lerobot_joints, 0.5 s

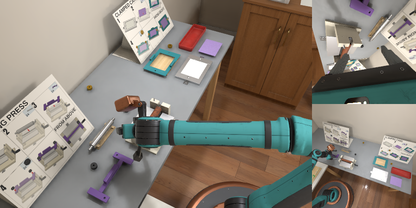R joints -16 -22 124 -40 55 86, 537 15 967, 55 -39 -74, 74 64 21, 97. Camera 176 519 1795, 31 -59 -75, -89 -46 -1
{"j1.pos": -15.9, "j2.pos": -21.7, "j3.pos": 124.3, "j4.pos": -39.5, "j5.pos": 55.2, "j6.pos": 86.0, "grip.pos": 89}

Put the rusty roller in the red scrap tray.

{"j1.pos": -3.8, "j2.pos": -18.7, "j3.pos": 125.3, "j4.pos": -41.5, "j5.pos": 62.0, "j6.pos": 111.6, "grip.pos": 37}
